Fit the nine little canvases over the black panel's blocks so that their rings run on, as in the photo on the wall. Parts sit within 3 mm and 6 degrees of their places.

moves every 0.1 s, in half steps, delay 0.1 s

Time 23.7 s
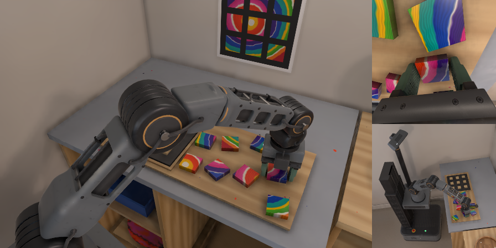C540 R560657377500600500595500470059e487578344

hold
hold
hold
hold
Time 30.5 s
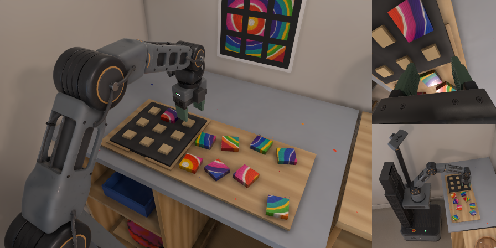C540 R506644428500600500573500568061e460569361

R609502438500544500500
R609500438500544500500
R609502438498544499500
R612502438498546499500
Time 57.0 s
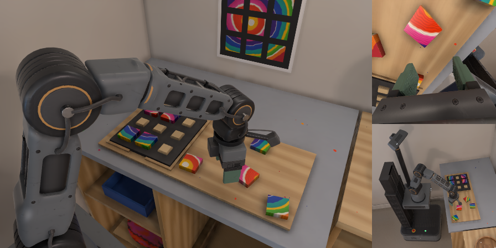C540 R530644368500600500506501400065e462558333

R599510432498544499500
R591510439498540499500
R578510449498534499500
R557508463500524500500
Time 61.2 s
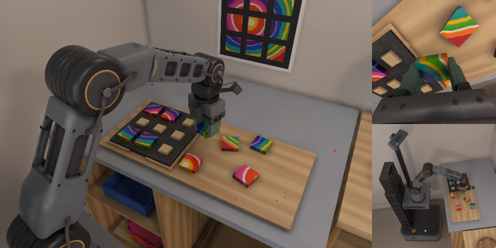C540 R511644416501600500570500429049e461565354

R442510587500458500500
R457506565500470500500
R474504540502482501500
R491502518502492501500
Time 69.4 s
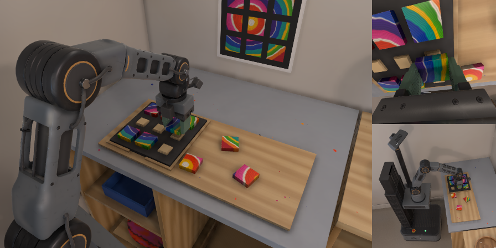C540 R492646416500600500586500448049e453560350

R500524500
R499528502
R500524500
R500520500503500500500
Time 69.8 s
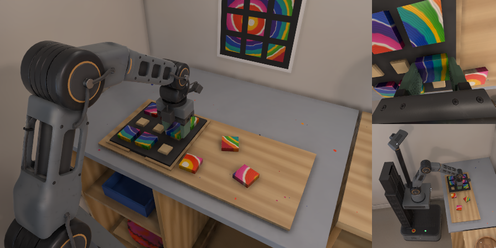C540 R492651416500600500586500448049e454561352

R500518500
R500514500500500500500
R500512500
hold
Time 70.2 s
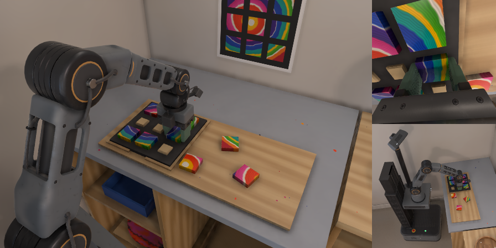C540 R492654416500600500586500448050e454562353

R500504500
hold
hold
R500500500
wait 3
R500500500500500500510
R500500500500500500507
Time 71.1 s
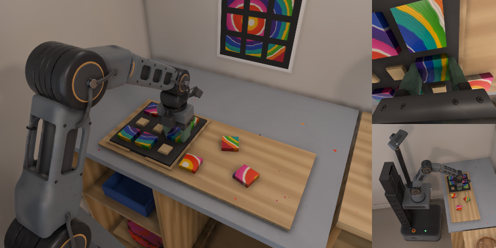C540 R492654416500600500586500448049e454562353

hold
hold
R500498500
R500490500
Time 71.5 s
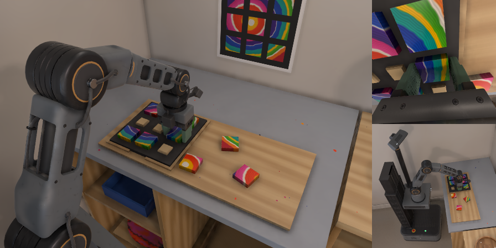C540 R492654416500600500586500448056e454562353

R503480500500498500500
R510468497500496500500
R528464494500492500509
R558466487500484500500
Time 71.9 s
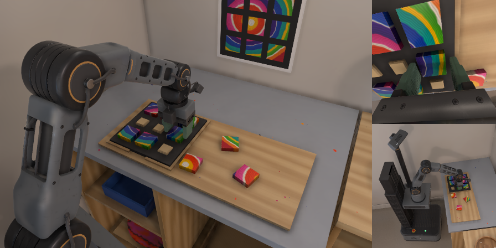C540 R495648416500600500587500451056e454561351

R586476481500474500500
R607490474500468500500
R613504472500466500500
R615510473500466500500
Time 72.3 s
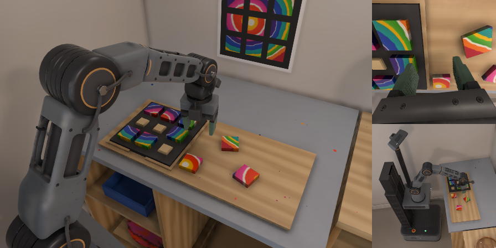C540 R513645411500600500595500468065e460563351

R597510477501470498500
R566506483500480497500
R539502492498488499500
R516502500
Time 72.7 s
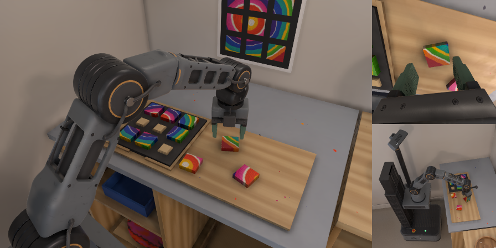C540 R531646407500600500599500487065e471570353

hold
R498500499501500498500
hold
hold
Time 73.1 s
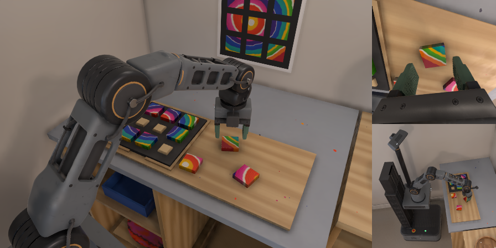C540 R532647407500600500599500488065e472570353

R502512501
R502526501
R500534500
R497534500
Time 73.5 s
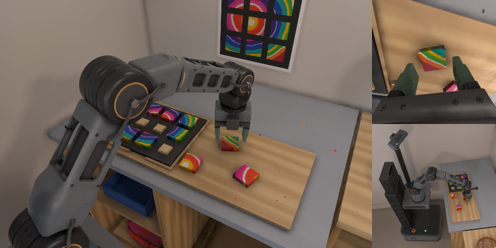C540 R532650407500600500599500488065e472570354

R497530500
R500524500
R501516498
R500510500500500500479
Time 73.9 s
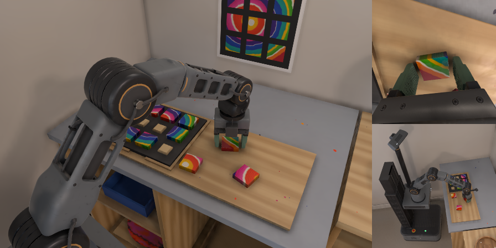C540 R532657407500600500599500488065e474572355

R500504500
hold
hold
R500500500
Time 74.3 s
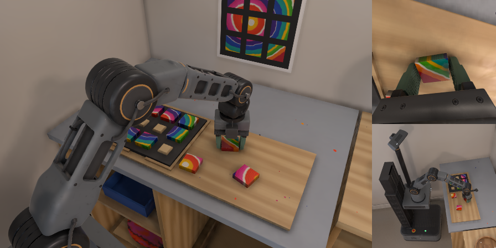C540 R532657407500600500599500488050e474572355

hold
R500498500
R500488500500500500492
R500474500
R493460499500496500500
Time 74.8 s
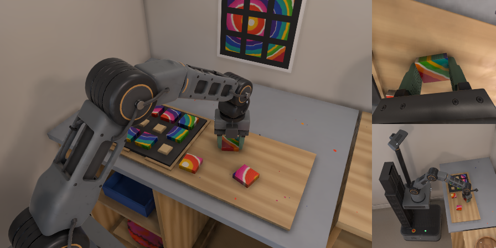C540 R532656407500600500599500488049e474572355

R481450498500488500500
R455450496500470500500
R431458491500452500500
R406476490500436500500
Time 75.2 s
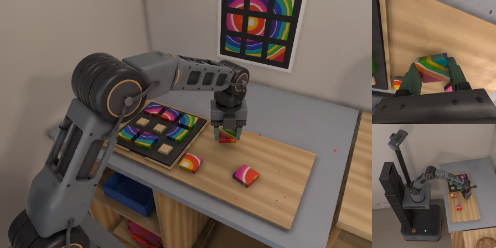C540 R525646406500600500600500504049e465565350

R395492489499428502500
R387504488499424502500
R389508487500424500500
R396508487500428500500
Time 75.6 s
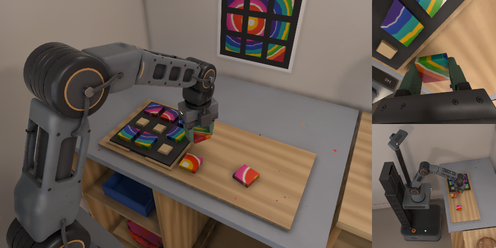C540 R505644404500600500588500548049e455559345

R407508489499436502500
R432508493499452502500
R458504495499470502500
R481502498502486501500
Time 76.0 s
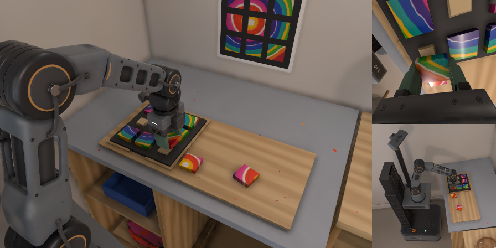C540 R486646402501600500557500582049e446555339

hold
R499500502
hold
R500500500
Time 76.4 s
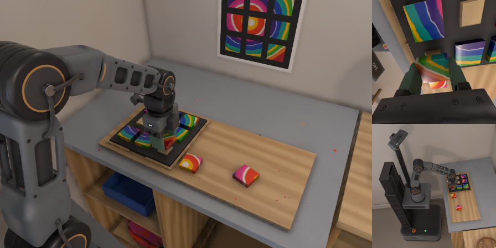C540 R483646402500600501551500586049e445555338

R501510498
R500522500
R500528500
R500526500
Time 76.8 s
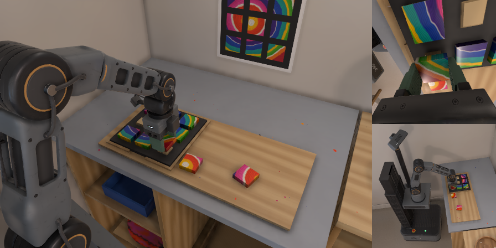C540 R483648402500600500551500586049e446555339

R500520500
R500516500
R500514500
R500512500
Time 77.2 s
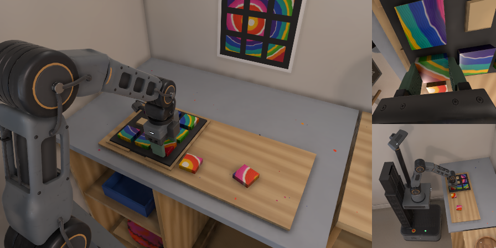C540 R483653402500600500551500586049e447556341

hold
hold
R500502500500502500510
R500502500498502499508
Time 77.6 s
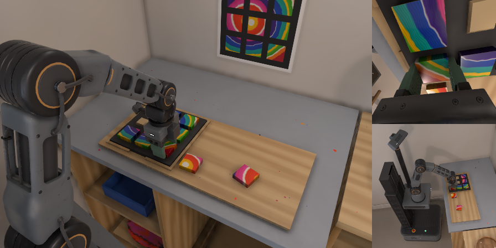C540 R483654402500600500552500586049e448556342

hold
hold
hold
hold
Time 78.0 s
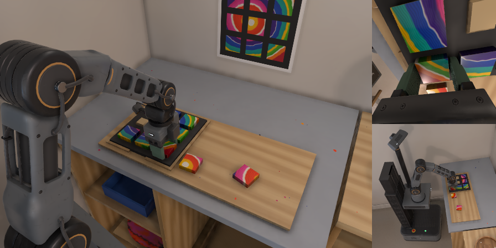C540 R483655402500600500552500585057e448556342

hold
R500490500
R501480498
R507470495502498501500
R515464491502498501509
